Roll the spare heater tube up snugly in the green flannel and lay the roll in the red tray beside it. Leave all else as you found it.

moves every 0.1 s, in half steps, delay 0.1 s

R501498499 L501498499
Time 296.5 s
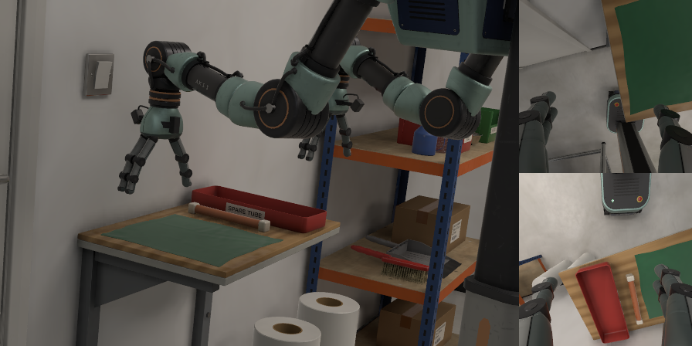C511 R545576731500600500432500427126t500425646i512574647m488574647e601542679 L460588655500600500568500573126t500575645i512426647m488426647e519540602

B500499504
B499497514
B498494529
B497490543
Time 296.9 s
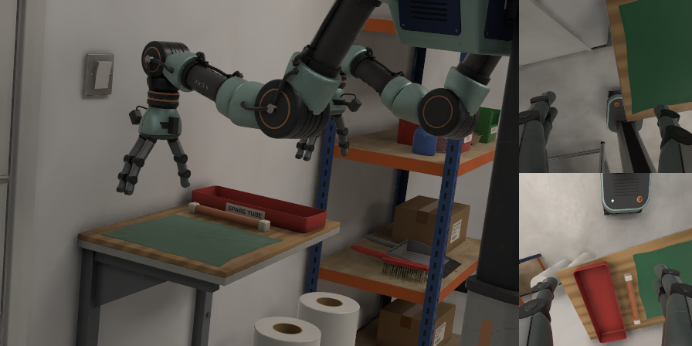C511 R543576730500600500434500425126t500425646i512574647m488574647e600542680 L460588652500600500566500575126t500575645i512426647m488426647e520540601

B497487555
B497485566
B497484573
B496483578
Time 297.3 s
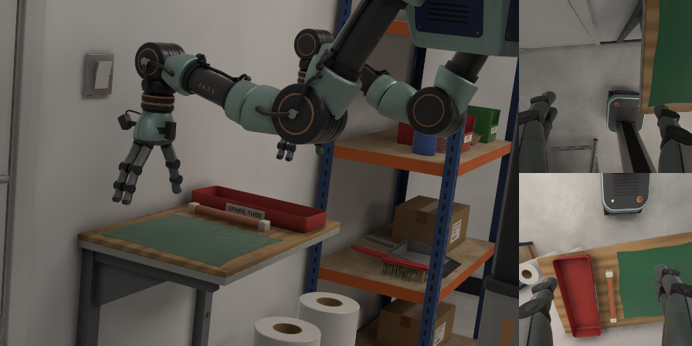C511 R529576722500600500447500415126t500425646i512574647m488574647e594542682 L460587631500600500553500585126t500575645i512426647m488426647e526540592

B496483577
B496483576
B496485571
B497487563
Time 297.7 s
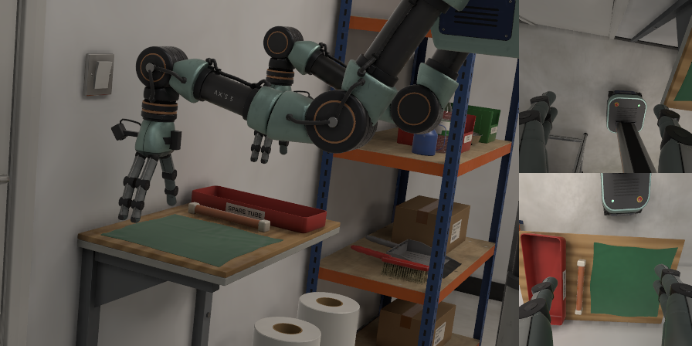C511 R513576709500600500467500406126t500425646i512574647m488574647e585542683 L465588604500600500533500594126t500575645i512426647m488426647e538540581

B497489552
B498491538
B498495524
hold
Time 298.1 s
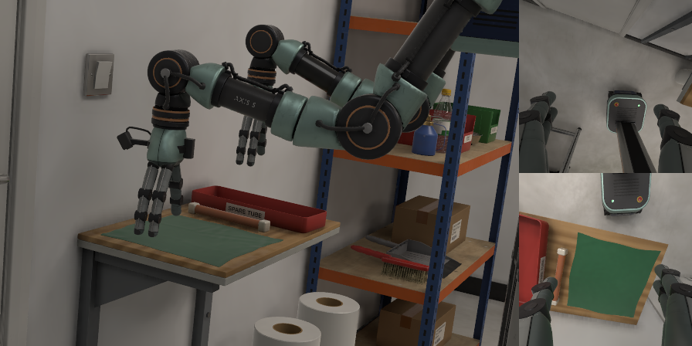C511 R504576698500600500481500402126t500425646i512574647m488574647e578542683 L471588588500600500520500598126t500575645i512426647m488426647e548540574

hold
hold
hold
hold
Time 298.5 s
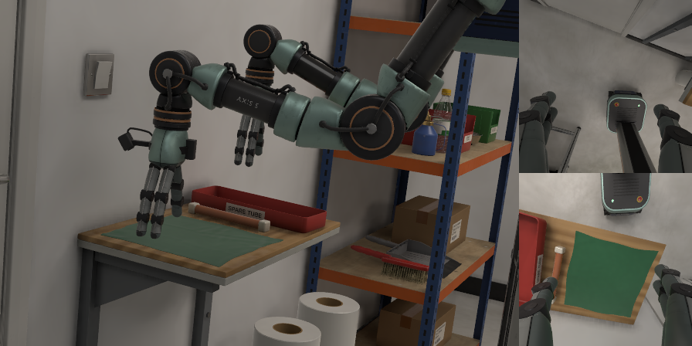C511 R503576697500600500481500402126t500425646i512574647m488574647e578542682 L472588587500600500519500598126t500575645i512426647m488426647e550540573

R502498501t500501500i500499500m500499500 L500498502500502500500t500499500i500501500m500501500
R502498510500502500500t500509500i500491500m500491500 L494496510500516500500t500491500i500509500m500509500
R500498518t500512500i500488500m500488500 L486494520500530500500t500488500i500512500m500512500
R498498525500504500500t500511500i500489500m500489500 L482494527502538500500t500489500i500511500m500511500
R497498531500506502500t500508499i500490499m500490499 L480494529502540501500t500492500i500511500m500511500
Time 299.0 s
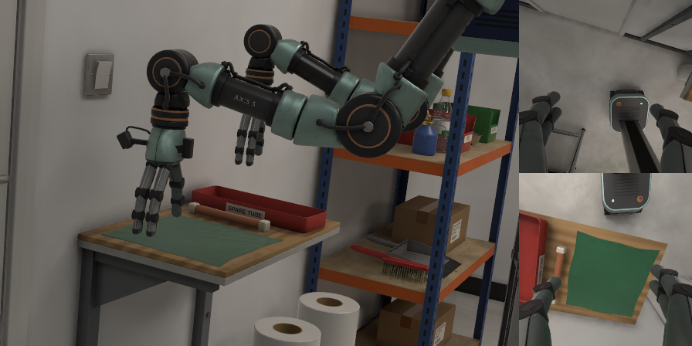C511 R503576699500600500481500402116t500433646i512566647m488566647e577542684 L470587589500600500529500596117t500568646i512434647m488434647e548539575

R496498538500508502500t500507500i500489500m500489500 L482494527500540502500t500493500i500511500m500511500
R498498544500508500500t500506500i500489500m500489500 L483492524500540502500t500494500i500511500m500511500
R498498546500510500500t500506500i500488500m500488500 L486492526500540500500t500494500i500511500m500511500
R499498548502510500500t500507500i500489500m500489500 L486492526500540500500t500494500i500511500m500511500
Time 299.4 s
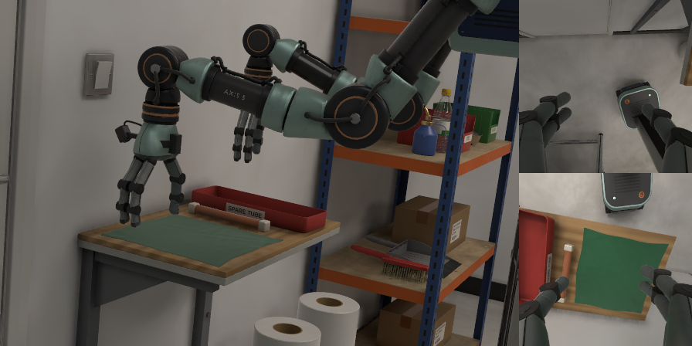C511 R502576706500600500476500403093t500442646i512553647m488553647e577542692 L466586595500600501555499584094t500558646i512447647m488447647e544536579

R499498548502510500500t500508500i500489500m500489500 L486490526500540500500t500493500i500511500m500511500
R499498548500510500500t500508500i500488500m500488500 L486490526502538500500t500492500i500511500m500511500
R499498549500512500500t500508500i500488500m500488500 L486490526502540501500t500491500i500512500m500512500
R501498549500512500500t500509500i500488500m500488500 L486490526500540502500t500491500i500512500m500512500
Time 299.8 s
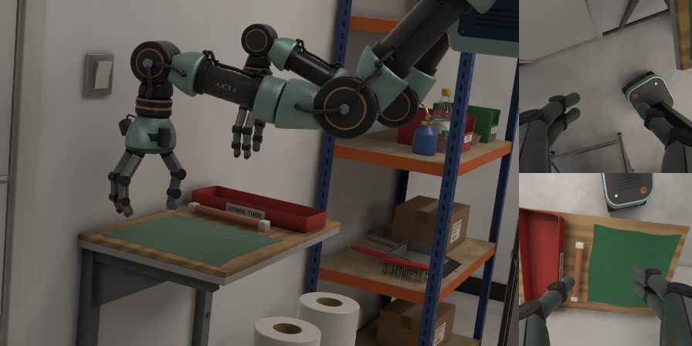C511 R501576716500600501469501405072t500451646i512540647m488540647e576541701 L462585600501600501576499565074t500550646i512459647m488459647e540533583

R503498549500512500500t500509500i500495500m500495500 L488488527500540502500t500491500i500512500m500512500
R503498549500512502500t500510500i500495500m500495500 L488488527500538500500t500491500i500513500m500513500
R503496547500512502500t500512500 L489488525500538500500t500489500i500506500m500506500
R505496546500512500500t500503499i500496499m500496499 L489488525500538500500t500488500i500506500m500506500
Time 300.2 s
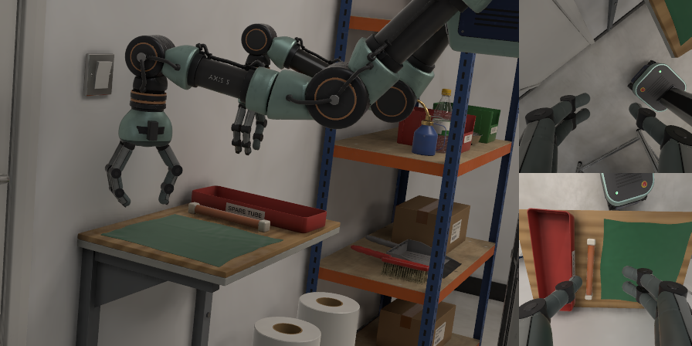C511 R501576727500600501460501408052t500461646i512530647m488530647e577538711 L459583606501600501592499540049t500540646i512473647m488473647e537530587

R504494544500512500500t500511498i500490498m500490498 L489488525500538502500t500487500
R504492542500512500500t500502500i500498500m500498500 L489488525500540502500t500497499i500504499m500504499
R505492538498510500500t500511498i500494499m500494499 L490486527500540502500t500489496i500509497m500509497
R505490532499508502500t500500501i500505501m500505501 L492486527500538500500t500496499i500502499m500502499
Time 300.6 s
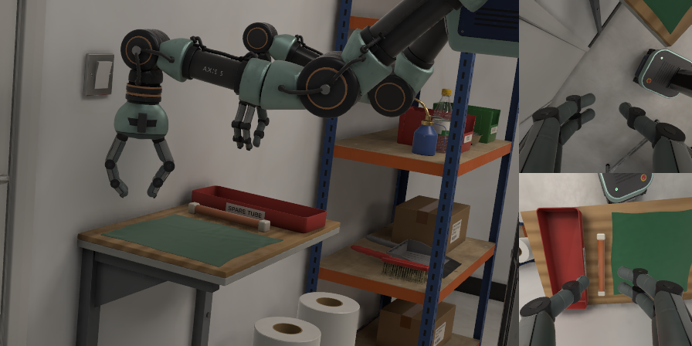C511 R502575736501600501452501412035t500471645i512523646m488523646e577536718 L456581612500600501599500513031t500527646i512479647m488479647e534526591

R506492525500508502500 L493484524498538500500t500489497i500506498m500506498
R505492519500506500500 L495486522498536500500t500501502i500496502m500496502
L497490515500524502500t500501501i500496501m500496501
R502496501 Lt500503502
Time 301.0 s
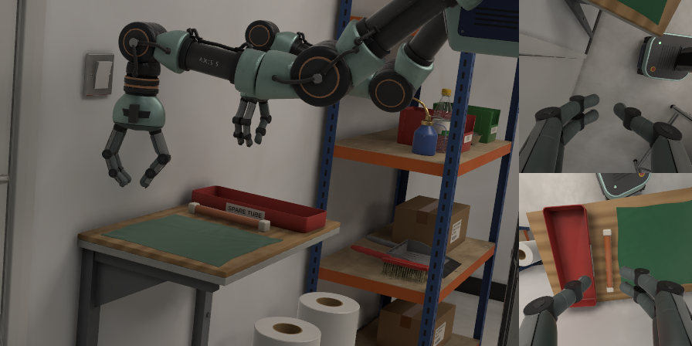C511 R502574743500600500448500415038t500472646i512527647m488527647e578533723 L454579617500600500599500485018t500519644i512484645m488484645e531523594

L501498498
L501498496500500500500
hold
hold
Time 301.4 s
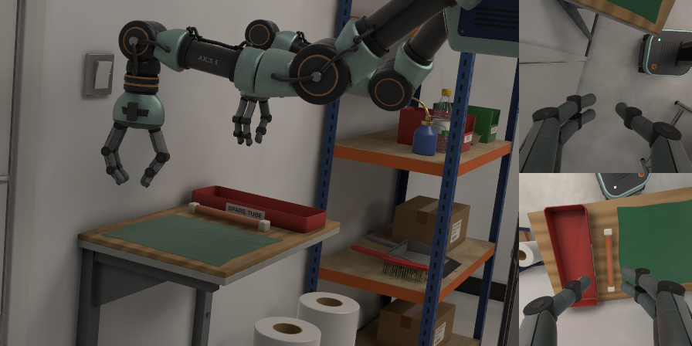C511 R502574743500600500447500415039t500471646i512528647m488528647e578533724 L454578618500600500598500481026t500522645i512479646m488479646e531522595

hold
hold
R503496497 L503496497
R503494495 L505496495
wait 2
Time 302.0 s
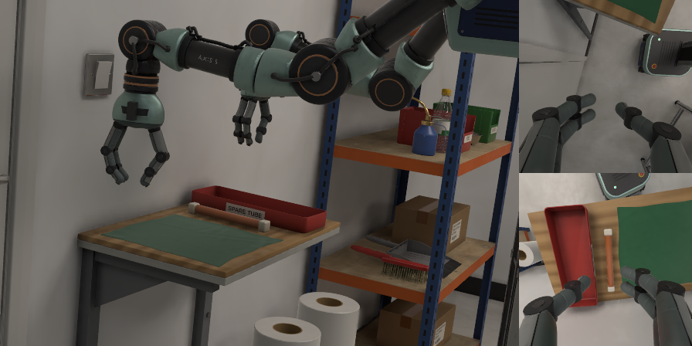C511 R502573743500600500447500415039t500471646i512528647m488528647e578533724 L454578618500600500598500481026t500522646i512479646m488479646e531522595

hold
hold
R501506498e498506499 L502504500e496502499
R503518497e498520499 L504516499e496516499
R503532497e498534499 L503532497e496532499
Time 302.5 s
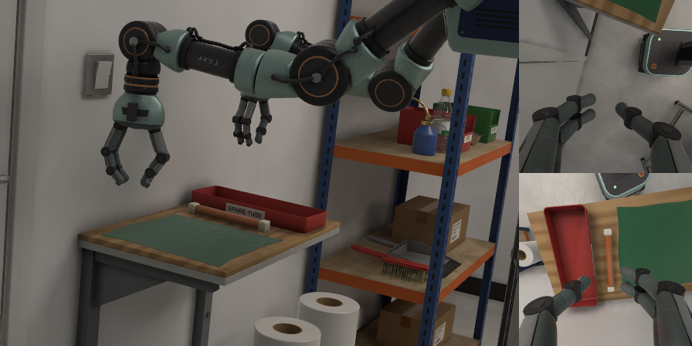C511 R502574743500600500447500415039t500471646i512528647m488528647e578534724 L454579618500600500598500481026t500522646i512479646m488479646e531523595

R502544500e497542497 L501546498e496538499
R502552500e497546497 L501554498e496540499
R501552498e497546497 L501550498e496540499
R501546498e497544497 L503544497e496540499
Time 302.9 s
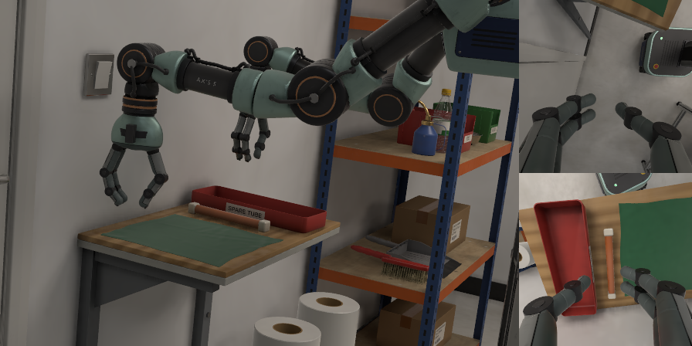C511 R503584743500600500448500415039t500471646i512528647m488528647e578542724 L454589618500600500598500481026t500522646i512479646m488479646e531531595

R501540498e495542497 L503540497e496538499
R503536497e496540499 L504538499e496538501
R503536497e496542499 L502538500e496538501
R502540500e496542499 L502540500e496540499
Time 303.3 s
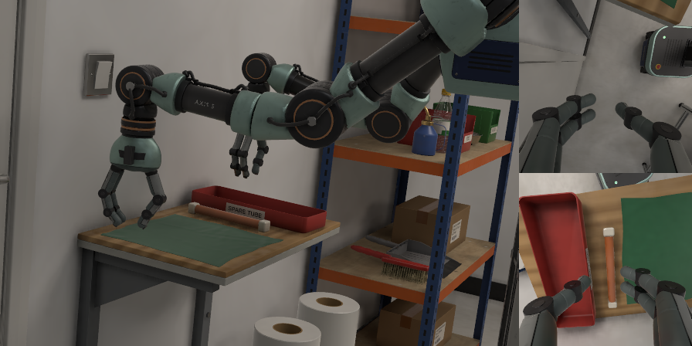C511 R503593743500600500448500415039t500471646i512528647m488528647e578551723 L454598618500600500598500481026t500522646i512479646m488479646e531540595

R502540500e496544499 L501540498e496540499
R501538498e496542499 L501538498e496540499
R501530498e496542499 L501530498e496540501
R501516498e494528501 L503516497e496526501
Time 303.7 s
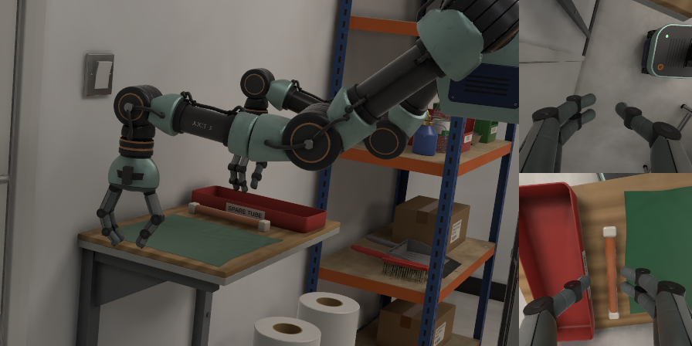C511 R503602743500600500447500415039t500471646i512528647m488528647e578560723 L454607618500600500598500481026t500522646i512479646m488479646e531549595

hold
hold
hold
hold
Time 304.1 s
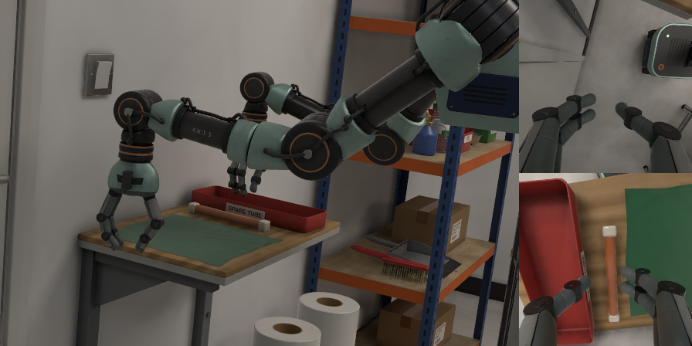C511 R503603743500600500447500415039t500471646i512528647m488528647e578563724 L454608618500600500598500481026t500522646i512479646m488479646e531553595

L501500498
R494508501t500502500i500499500m500499500
R481520505t500506498i500495499m500495499
R467534508t500502500i500499500m500499500
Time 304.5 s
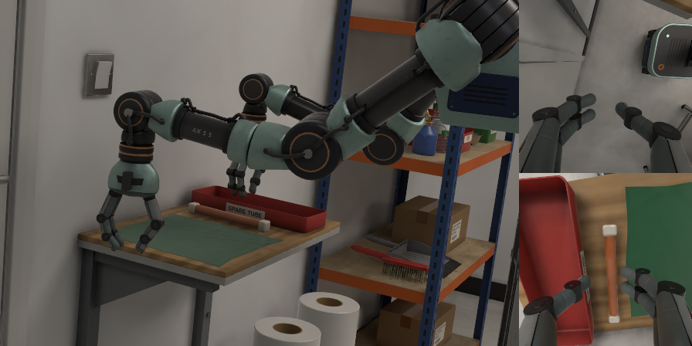C511 R502605743500600500448500415038t500472646i512528647m488528647e577563724 L454608618500600500598500481026t500522646i512479646m488479646e531553595

R458544512502498501500t500506499i500495499m500495499
R463548511t500500501i500499500m500499500
R477546505t500504499i500496499m500496499
R490542502t500498501i500500501m500500501
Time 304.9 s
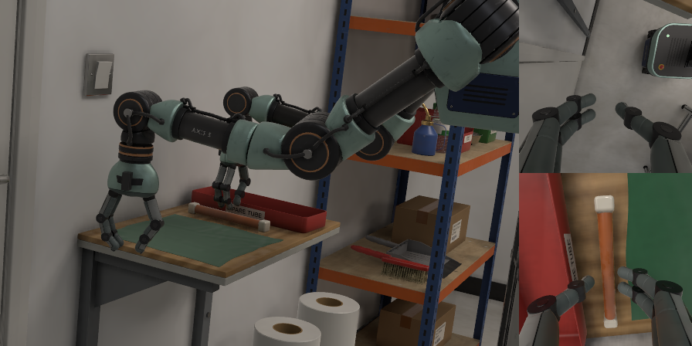C511 R494614746500600500448500414030t500476645i512524646m488524646e570561721 L454608618500600500598500481026t500522646i512479646m488479646e531553595

R498540500
R502530500
R503514497t500499500
R501502498
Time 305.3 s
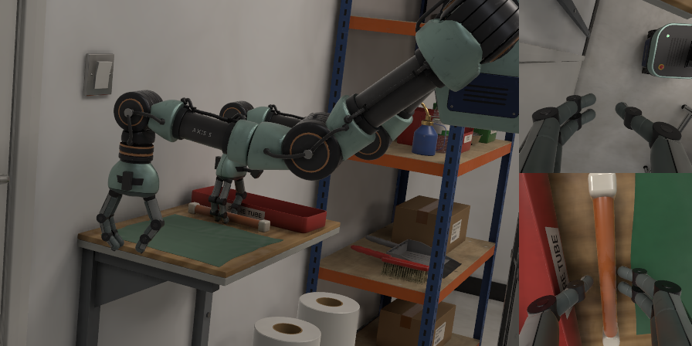C511 R493622746500600500448500414032t500475646i512524647m488524647e568561719 L454608618500600500598500481026t500522646i512479646m488479646e531553595

hold
Rt500505500i500495500m500494500
hold
Rt500505500i500495500
Rt500505500i500495500m500494500
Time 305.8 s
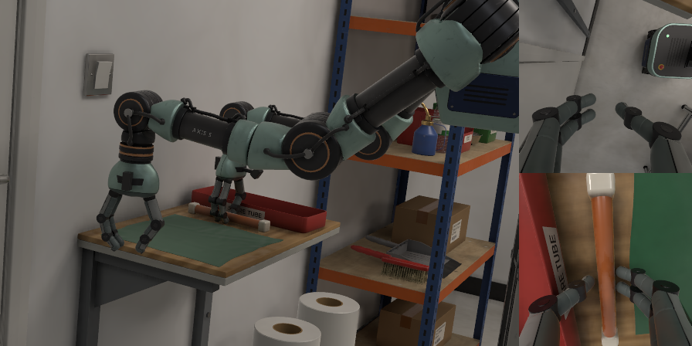C511 R493622746499600500448500414025t500478646i512521647m488520647e568561719 L454608618500600500598500481026t500522646i512479646m488479646e531553595

Rt500505500i500495500m500494500 L502498500
Rt500505500i500495500m500494500
Rt500502499i500499499m500498499
Rt500506497i500496498m500495498
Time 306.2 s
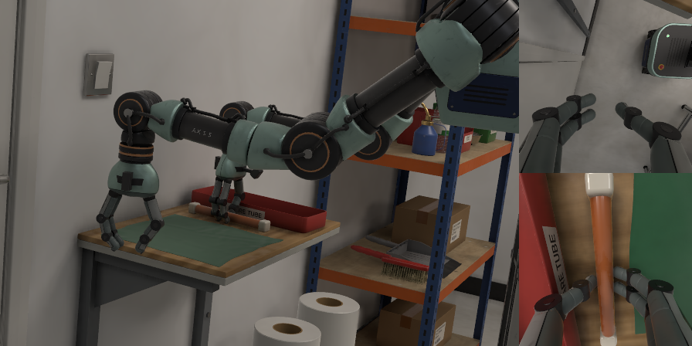C511 R492622746499600500448500414018t500482646i512517647m488517648e568561719 L454608618500600500598500481026t500522646i512479646m488479646e531553595

Rt500511495i500492497m500491496
Rt500514495i500490497m500489496
R504492499t500513495i500490497
R504476501
